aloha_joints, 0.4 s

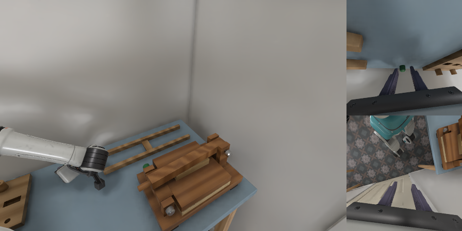R joints 138 60 -102 116 -55 106 -65, 330 -266 327, 0 0 -100, 83 56 0, 50. L joints 88 78 -127 119 -147 101 -36, 313 583 32, 1 82 -57, -100 2 0, 41. Torso joints 362. Base. Camera 148 41 530, 73 38 -56, 47 -89 0
[1.529, 1.363, -2.213, 2.074, -2.563, 1.755, -0.624, 0.32, 2.407, 1.051, -1.775, 2.029, -0.963, 1.854, -1.140, 0.39, 0.362, 0.000, 0.000, 0.000]

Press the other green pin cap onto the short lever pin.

[1.534, 1.365, -2.208, 2.047, -2.569, 1.731, -0.653, 0.32, 2.407, 1.052, -1.775, 2.030, -0.963, 1.854, -1.139, 0.39, 0.362, 0.000, 0.000, 0.000]
